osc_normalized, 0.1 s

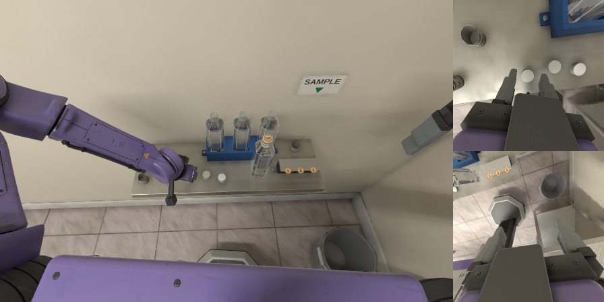R 333 -364 401, 0 0 -100, 0 -100 0, 94. L 417 154 54, 33 -7 -94, -22 -98 0, 44. Base. Head 3 59. Camera 118 3 705, 52 3 -85, 5 -100 0

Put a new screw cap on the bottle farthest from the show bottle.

[0.000, 0.000, 0.000, 0.000, 0.000, 0.000, -1.00, -0.001, -0.001, -0.041, 0.000, 0.000, 0.000, 0.06, 0.000, 0.000, 0.000, 0.000, 0.000]
